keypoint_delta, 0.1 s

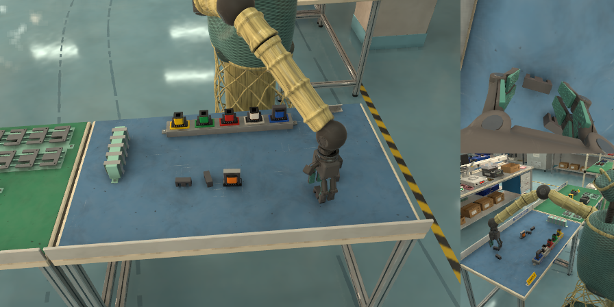R 263 980 829, 0 100 -1, -26 1 97, 74. Base. Camera 1027, -3 70 71, 100 4 0

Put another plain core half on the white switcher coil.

R500514500500501500500501500 B500500500
